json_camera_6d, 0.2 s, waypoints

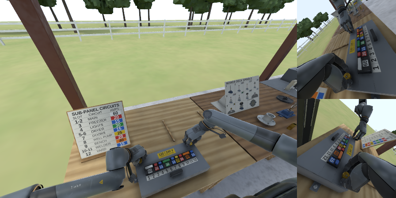R 266 280 676, 0 79 61, -98 12 -16, 17, tips 17 29 123, 25 62 125, 6 64 124, -13 40 63. L -48 342 593, -1 79 62, -67 46 -59, 17, tips 17 -31 123, 25 -63 124, 6 -65 124, -13 -40 64. Base. Camera 706, 0 -79 -61
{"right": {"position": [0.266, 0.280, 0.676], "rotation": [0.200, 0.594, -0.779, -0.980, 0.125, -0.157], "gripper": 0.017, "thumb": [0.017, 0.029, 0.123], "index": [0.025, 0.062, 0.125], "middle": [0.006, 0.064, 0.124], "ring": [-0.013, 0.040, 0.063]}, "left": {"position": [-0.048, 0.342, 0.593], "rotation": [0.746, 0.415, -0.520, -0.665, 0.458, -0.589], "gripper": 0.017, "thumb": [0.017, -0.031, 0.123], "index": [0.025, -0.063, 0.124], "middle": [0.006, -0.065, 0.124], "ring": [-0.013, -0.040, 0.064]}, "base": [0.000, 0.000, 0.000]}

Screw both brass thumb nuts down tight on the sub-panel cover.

{"right": {"position": [0.267, 0.279, 0.677], "rotation": [-0.173, 0.604, -0.778, -0.985, -0.110, 0.133], "gripper": 0.002, "thumb": [0.019, 0.046, 0.117], "index": [0.024, 0.052, 0.121], "middle": [0.006, 0.054, 0.120], "ring": [-0.013, 0.040, 0.061]}, "left": {"position": [-0.048, 0.343, 0.592], "rotation": [0.497, 0.533, -0.685, -0.868, 0.301, -0.395], "gripper": 0.002, "thumb": [0.019, -0.047, 0.118], "index": [0.024, -0.052, 0.121], "middle": [0.006, -0.054, 0.121], "ring": [-0.013, -0.040, 0.061]}, "base": [0.000, 0.000, 0.000]}
